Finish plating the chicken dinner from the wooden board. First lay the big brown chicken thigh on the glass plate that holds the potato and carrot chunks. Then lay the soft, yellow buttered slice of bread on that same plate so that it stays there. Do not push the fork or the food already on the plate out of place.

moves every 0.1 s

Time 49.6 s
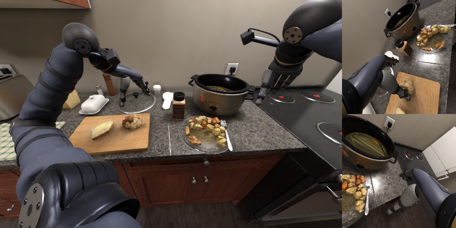C537 R579547339500600500567500574096t515488623i521606624m504606625r487607622l472604602e594519248 L467555352500600500433500426096t515512623i521394624m504394625r487393622l472396602e395562318

hold
R503500495 L496505504500496500500
R509500488 L490513511501489500500
R514499482 L488518514502484499500
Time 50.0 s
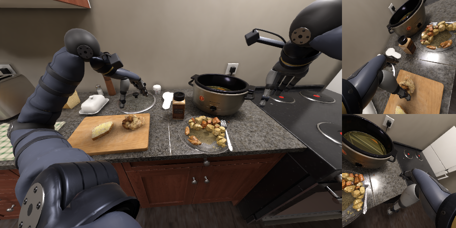C537 R581547336500600500567500574096t515488623i521606624m504606625r487607622l472604602e596519246 L464559355500600501441501419096t515512623i521394624m504394625r487393622l472396602e394564317

R516499478 L489518512502482499500
R517500477 L490518511502481499500
R516500478 L491518510501481500500
R515500480 L492520509501482500500
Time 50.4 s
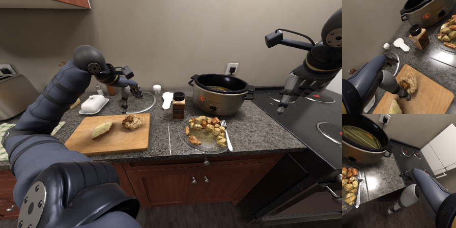C537 R588547326500600500567500574096t515488623i521606624m504606625r487607622l472604602e604519237 L460567360501600503466503406096t515512623i521394624m504394625r487393622l472396602e391568313

R513500482 L492523509502482500500
R512500484 L494524507502484500500
R511500486 L496524504501487500500
R507500490 L498518502501492499500
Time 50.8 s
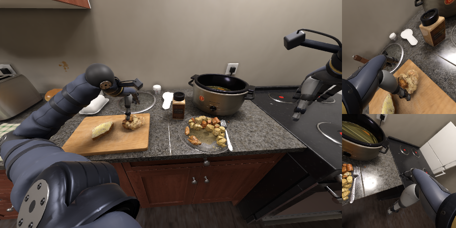C537 R593547320500600500567500574096t515488623i521606624m504606625r487607622l472604602e609520231 L457577363500600505487505401096t515512623i521394624m504394625r487393622l472396602e390570309

R503500496
hold
hold
L500502500t500499500i500501500m500501500r500501500
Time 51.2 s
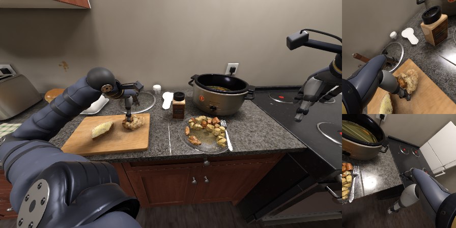C537 R593547319500600500567500574096t515488623i521606624m504606625r487607622l472604602e609520229 L457578363501600505488505401096t515512623i521394624m504394625r487393622l472396602e389571308

L500512499500500501500t500497501i500502501r500504500l500502501e501508497
L500523499t500487503i500507502m500504500e501516493
L499528500t500498501i500502501m500503500r500502500e500516489
R500500500 L499527500
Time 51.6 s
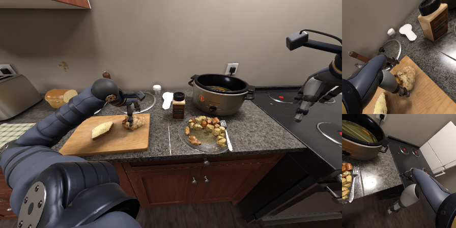C537 R593547319500600500567500574096t515488623i521606624m504606625r487607622l472604602e609520230 L457588363500600505488505401092t515505625i521399626m504397625r488397622l472398603e389576305

L499523500e500512490
L500518500e502515493
L500510500500500500500
Lt500501500
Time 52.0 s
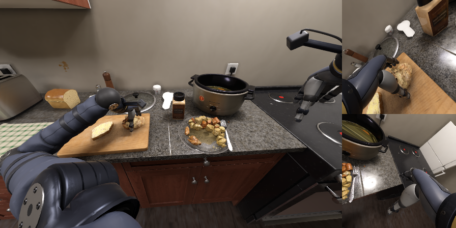C537 R593547319500600500567500574096t515488623i521606624m504606625r487607622l472604602e609520230 L457594363500600505488505401096t515508624i521398625m504397625r488397622l472398603e389581301

hold
hold
Lt500495500i500503500m500505500r500505500l500501501
hold
Li500504500m500505500r500505500
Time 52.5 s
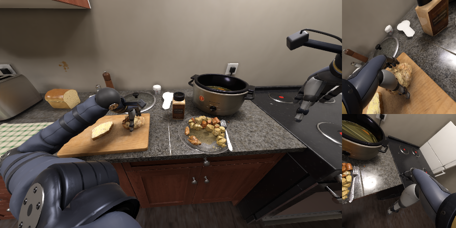C537 R593547319500600500567500574096t515488623i521606624m504606625r487607622l472604602e609520230 L457594363500600505488505401091t515507624i521401626m504401625r488401622l472398604e389581301

Li500504500m500505500r500505500l500503501
Li500505500m500505500r500505500l500503502
Lt500504499i500504500m500505500r500505500
Li500504500m500505500r500505500l500499500
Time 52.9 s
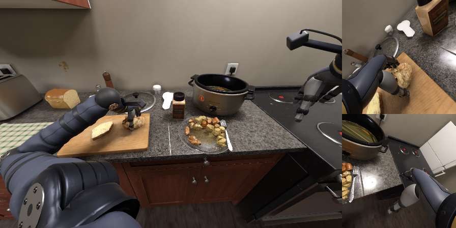C537 R593547319500600500567500574096t515488623i521606624m504606625r487607622l472604602e609520230 L457594363500600505488505401083t515504624i521406626m504407625r488406622l472401605e389581301

Lt500504500i500504500m500505500r500505500l500501500
Li500504500m500505500r500505500l501502501
Li500504500m500505500r500505500l501504502
Li500504500m500505500r499500500l500505502
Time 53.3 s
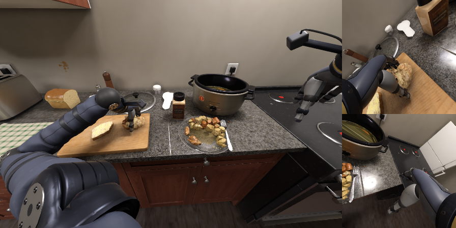C537 R593547319500600500567500574096t515488623i521606624m504606625r487607622l472604602e609520229 L457594363500600505488505401082t515508624i521411626m504413625r488411622l473404607e389581301

Li500504500m500505500r500499500
Li500504500m500505500r500498500
Li500504500m500499500l500507501
Li500504500m500498500l500508501
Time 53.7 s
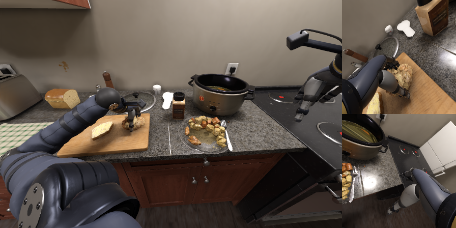C537 R593547319500600500567500574096t515488623i521606624m504606625r487607622l472604602e609520229 L457594363500600505488505401077t515508624i521415626m504417625r487410622l472410609e389581301

Li500499500m500501500l500507501
Lt500493502i500502500m500503500r500501500l500505500
Lt500485503i500506500m500506500r500502500
Lt500477503i500511499m500506499r500503500
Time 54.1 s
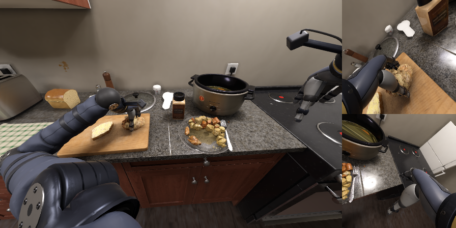C537 R593547319500600500567500574096t515488623i521606624m504606625r487607622l472604602e609520230 L457594363500600505488505401073t515505625i521416626m504418625r487411622l472419609e389581302

Lt500478503i500512499m500507499r500503500
Lt499481501i500511499m500508498r500503500l500502500
Li500511499m500509499r500503500l500503500
Lr500503500
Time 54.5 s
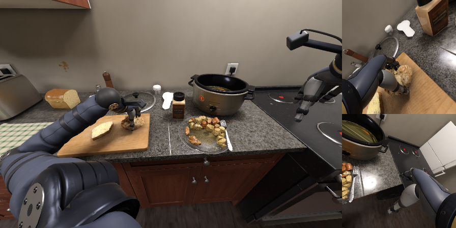C537 R593547319500600500567500574096t515488623i521606624m504606625r487607622l472604602e609520230 L457594363500600505488505401065t516499626i521419625m504419625r487413622l472419609e389581302

Lt498482500i499511498m500508498r500503500l501503500
Lt498481500i499511499m500508498r500503500l501503500
L500494499
L501483499t498479500i500510499l501503500
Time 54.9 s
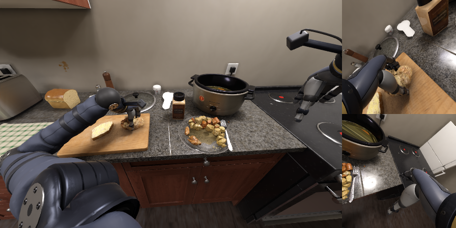C537 R593547319500600500567500574096t515488623i521606624m504606625r487607622l472604602e609520229 L457593363500600505488505401064t515500626i521421625m504421625r487415622l473422609e389581302

L507472498500502501500
L518465494501506502500
L531469490502509502500
L544480485502512503500
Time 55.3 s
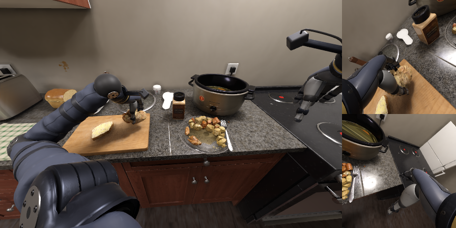C537 R593547319500600500567500574096t515488623i521606624m504606625r487607622l472604602e610520229 L464581360499600507480506402063t515499625i521421625m504421625r487415622l473423609e392574312

L551489483503514504500
L553494482503516504500
L553496482503517504500
L554496483503517505500t500480500r500503500l499501500
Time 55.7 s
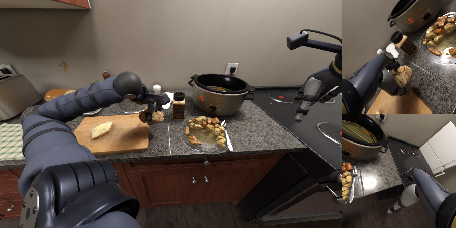C537 R593547319500600500567500574096t515488623i521606624m504606625r487607622l472604602e609520229 L486578353494599512458509410063t515499625i521421625m504421625r487415622l473423609e401556326

L554496484503517505500e536453530
L555497485503517504500e542457527
L555499486503517503500l500499500e545462523
L555499488503517503500
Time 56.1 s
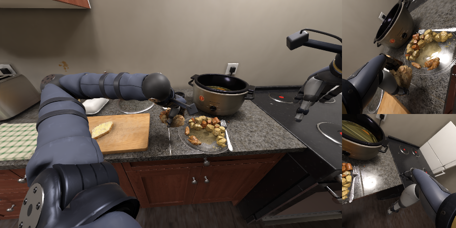C537 R593547319500600500567500574096t515488623i521606624m504606625r487607622l472604602e609520229 L509577346491598518437509423063t515499625i521421625m504421625r487415622l472424609e418537337

L553500489503515503500e548464514
L550501491502513503500e547468510
L545501493502510502500
L539501494502507501500
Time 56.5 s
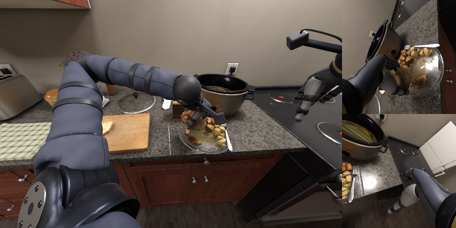C537 R593547319500600500567500574096t515488623i521606624m504606625r487607622l472604602e609520230 L530578342490597523423507437063t515499625i521421625m504421625r487415622l472423609e439524342

L533503495501505500500
L527506497
L518506498
L508502499
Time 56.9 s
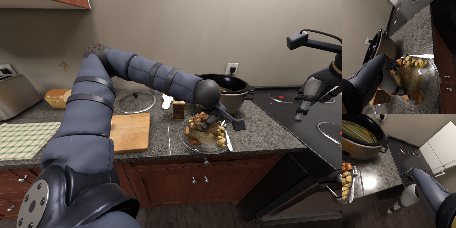C537 R593547319500600500567500574096t515488623i521606624m504606625r487607622l472604602e609520229 L541580340491596524420507441063t515499625i521421625m504421625r487415622l472423609e451520343

hold
hold
hold
hold
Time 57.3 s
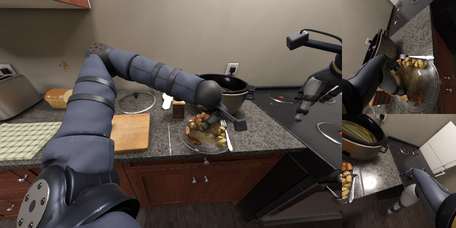C537 R593547319500600500567500574096t515488623i521606624m504606625r487607622l472604602e610520229 L542580340491597524420508440063t515499625i521421625m504421625r487415622l472423609e452520343

L500509499501500501500
L500518499
L500521500
L500520500e506501501
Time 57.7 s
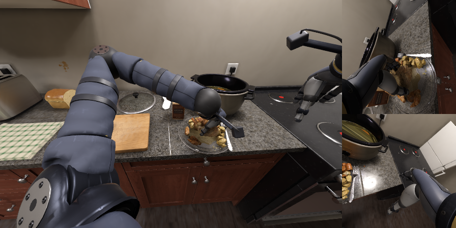C537 R593547319500600500567500574096t515488623i521606624m504606625r487607622l472604602e609520230 L542586340490596525420507440063t515499625i521421625m504421625r487415622l472423609e454522344

L500519500e507499500
L500515499
L499512499
L499510499
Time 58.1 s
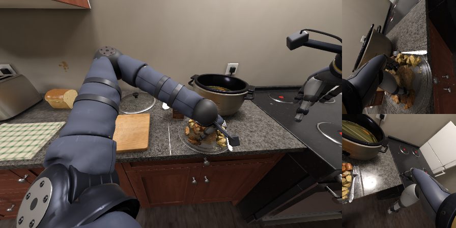C537 R593547319500600500567500574096t515488623i521606624m504606625r487607622l472604602e609520230 L542594340490596525420508441063t515499625i521421625m504421625r487415622l472423609e456523344

hold
L500501500
hold
hold
L500500500t499486500i500508499m500505499r500502500l500501500
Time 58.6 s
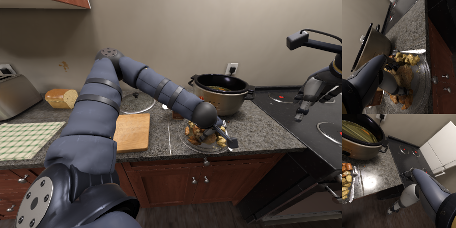C537 R593547319500600500567500574096t515488623i521606624m504606625r487607622l472604602e609520230 L542595340490596525420508441063t515499625i521421625m504421625r487415622l472423609e456523345

Lt500495501i500503500m500502500r500501500
Lt500501500i500499500m500499500r500499500l500499500
Lt500502500i500497500m500498500r500497500l500497500
Lt500502500i500496500m500496500r500496500l500495500
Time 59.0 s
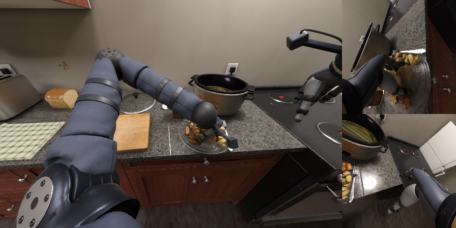C537 R593547319500600500567500574096t515488623i521606624m504606625r487607622l472604602e609520230 L542595340490596525420508441067t516502625i521420625m504420625r487414622l472422609e456523345

Lt499503500i500495500m500495500r500495500l500495500
Lt500505499i500487500m500486500r500491500l500489500
Lt500503500i500488500l501487498
Lt500500499m500491500
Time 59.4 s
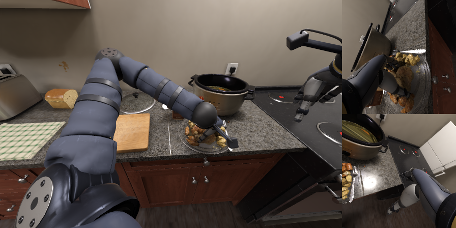C537 R593547319500600500567500574096t515488623i521606624m504606625r487607622l472604602e609520230 L542595340490596525420508441084t515506625i521408626m504408625r487406622l472409609e456523345

Lt500497500l500494498
Lt500495500
Ll499497499
hold
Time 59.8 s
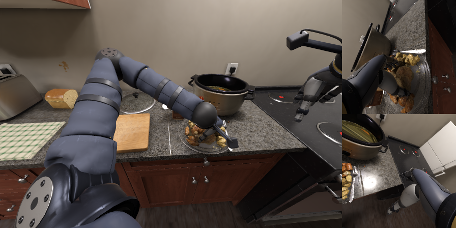C537 R593547319500600500567500574096t515488623i521606624m504606625r487607622l472604602e609520230 L542595340490596525420508441082t515502625i521405625m504405625r487404622l472404606e456523345

hold
L500498499
L500491500
L500481500
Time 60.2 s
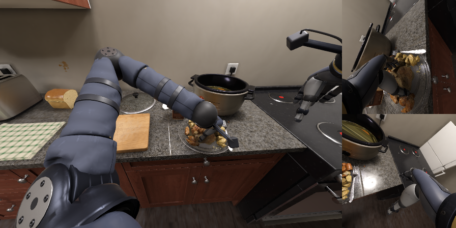C537 R593547319500600500567500574096t515488623i521606624m504606625r487607622l472604602e609520229 L542594340490596525420507441081t515502625i521405625m504405625r487404622l472404606e456522344

L499470500
L495463500e485488492
L480466502500502501500e467497493
L462474505499505501500
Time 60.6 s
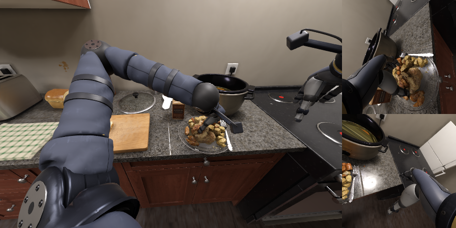C537 R593547319500600500567500574096t515488623i521606624m504606625r487607622l472604602e609520230 L538580341490596526419507441081t515502625i521405625m504405625r487404622l472404606e448518342

L450484507498506500500
L445492507498507500500
L445496506498508501500
L446497506498509501500
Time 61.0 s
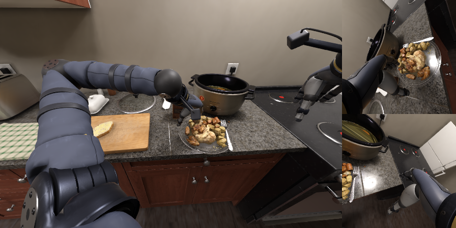C537 R593546319500600500567500574096t515488623i521606624m504606625r487607622l472604602e610520229 L516575344493597524414506450081t515502625i521405625m504405625r487404622l472404606e419532336

L446498506498509501500
L446499506497509502500
L445500506497510502500
L445501506497510501500e477562468
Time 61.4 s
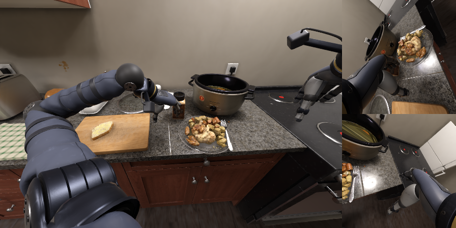C537 R593547319500600500567500574096t515488623i521606624m504606625r487607622l472604602e610520230 L493574347495598521407504463081t515502625i521405625m504405625r487404622l472404606e400560325

L445502505498510501500e485554468
L444502505498510502500e491545471
L444502505497510502500e495537475
L445502506497509502500
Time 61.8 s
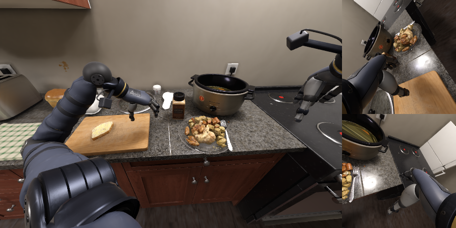C537 R593547319500600500567500574096t515488623i521606624m504606625r487607622l472604602e609520230 L470576349498598519403503477081t515502625i521405625m504405625r487404622l472404606e395582312

L445503506497509502500
L444503505498509502500e493511479
L445503505498508502500e486496476
L446503505498507502500e484489476
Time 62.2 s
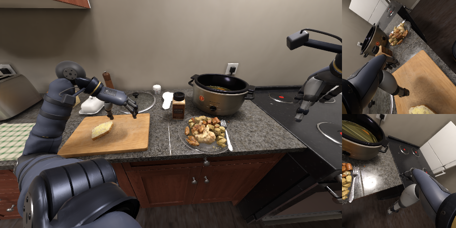C537 R593547319500600500567500574096t515488623i521606624m504606625r487607622l472604602e609520229 L447577351500599516400501490081t515502625i521405625m504405625r487404622l472404606e392587302

L449503505498506502500e486487479
L453504504498505502500e489489483
L459507504499503501500e493494487
L465510504e497501491
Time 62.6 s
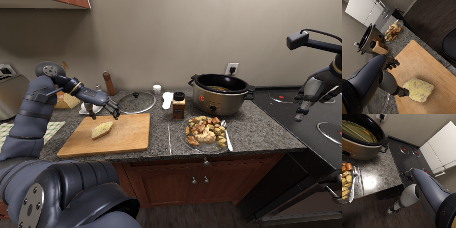C537 R593547319500600500567500574096t515488623i521606624m504606625r487607622l472604602e609520230 L427579353500599515400500498081t515502625i521405625m504405625r487404622l472404606e387584294

L474514503
L483516501499500501500
L491510500
L497503500500500501500
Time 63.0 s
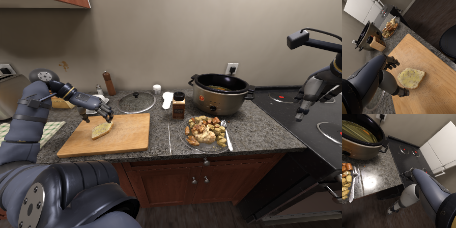C537 R593547319500600500567500574096t515488623i521606624m504606625r487607622l472604602e609520230 L419585354500599514400500498081t515502625i521405625m504405625r487404622l472404606e387586291

L500500500
hold
hold
Lt500501500i499498500m500506499r500501500
Lt500505500i498494500m500527492r500518497l501508503
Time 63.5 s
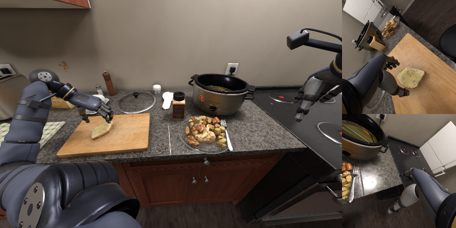C537 R593547319500600500567500574096t515488623i521606624m504606625r487607622l472604602e609520230 L418585354499599514400499498081t515502625i521405625m504406625r487404622l472404606e387586291

Lt500508499i496492499m501546470r501546481l504534501
Lt500509498i495492498m502542455r502552456l507555481
Lm502523460r503534450l506547456
Lm501507478r502512468l502522455
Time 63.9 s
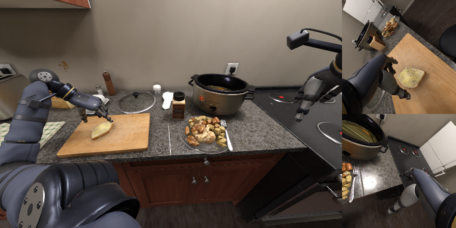C537 R593547319500600500567500574096t515488623i521606624m504606625r487607622l472604602e609520230 L418585354499599514400499498071t515511623i516395624m506455582r489459581l478459589e387586291

Lm501501492l500502472
Lr500500498l500498492
Lm500500499r500499496l501500496
hold
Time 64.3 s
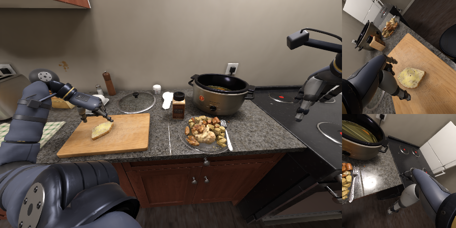C537 R593547319500600500567500574096t515488623i521606624m504606625r487607622l472604602e609520230 L418585354499599514400499498072t515512623i515394624m506456574r490460569l479461562e387586291

Lr500500498
Lr500500499
hold
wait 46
L500510500t500495502i500505502
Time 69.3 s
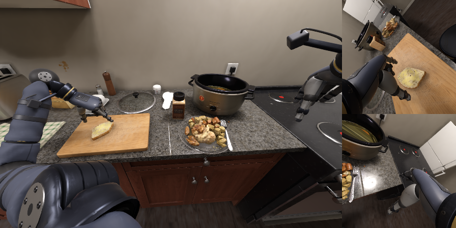C537 R593547319500600500567500574096t515488623i521606624m504606625r487607622l472604602e609520230 L418585354499599514400499498072t515512623i515395624m506456574r490460566l479461560e387586291

L500519500500500499500
L500522500
L500520500
L501516500t500499500
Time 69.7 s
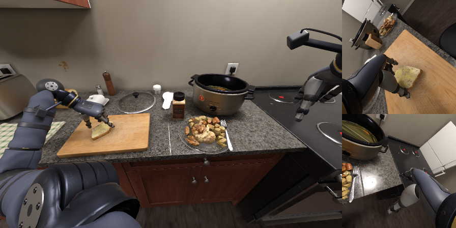C537 R593547319500600500567500574096t515488623i521606624m504606625r487607622l472604602e609520230 L418594354500599514400500498064t515507625i515399625m506456574r490460566l479461560e388590288

L501512500
L500507500
hold
hold
hold
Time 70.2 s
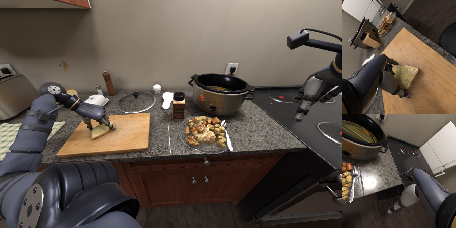C537 R593547319500600500567500574096t515488623i521606624m504606625r487607622l472604602e609520230 L419597354500599514400500498064t515507624i515399625m506456574r490460566l479461560e388591286

L500502500t500492500i500507500
L500504500t500489499i500510500
Lt500489496i500510497
Lt500490490i500510490
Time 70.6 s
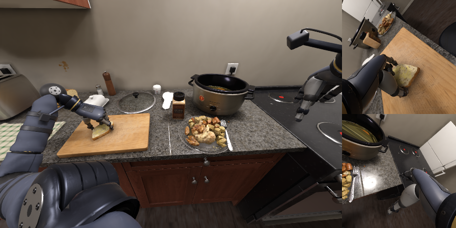C537 R593547319500600500567500574096t515488623i521606624m504606625r487607622l472604602e609520230 L418598354500599514400500498047t515496622i515410624m506456574r490460566l479461560e388592286

Lt501487484i501513483
Lt501489486i501511485
Lt501488491i501511491
Lt500496497i500504498
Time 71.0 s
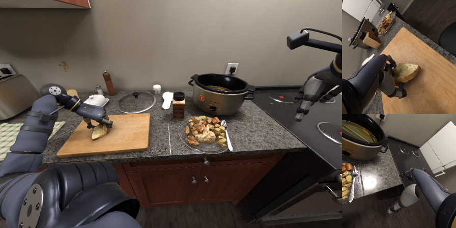C537 R593547319500600500567500574096t515488623i521606624m504606625r487607622l472604602e609520230 L419598354500599514400500498026t517482607i516425608m506456574r490460566l479461560e388592286

Lt500495499i500505500
Lt500497499i501502499r500500499
Lt500493498i501507497m500500497r500500497l500499498
L500502500t501491498i502509497l501500497
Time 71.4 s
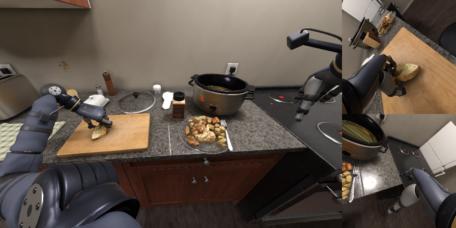C537 R593547319500600500567500574096t515488623i521606624m504606625r487607622l472604602e609520230 L419598354500599514400500498020t516477606i517429606m506456573r490460565l479461558e388592286

L500505500t501494498i501506498m500500497r500500497l501500497
L500506499i500503500m500500497r500500497l501500497
L500506499t500498500m500500497r500500497
L500505500t500500501i500500501m500500497r500500497l500500498
